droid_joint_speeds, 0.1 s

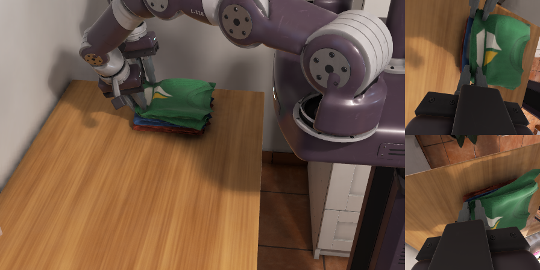R joints 17 61 18 68 2 47 74, 470 -310 853, -23 9 -97, -97 2 23, 15. L joints -31 81 -3 58 -142 -50 97, 467 -175 863, -24 -41 -88, -97 1 26, 15. Torso joints 783. Base. Camera 196 883 1555, 8 -80 -59, -99 -11 0

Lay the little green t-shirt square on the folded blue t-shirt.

[0.02, -0.11, 0.07, 0.11, 0.05, -0.23, -0.08, 0.79, -0.04, -0.13, 0.06, 0.16, 0.01, 0.25, -0.09, 0.79, 0.000, 0.000, 0.000, 0.00]
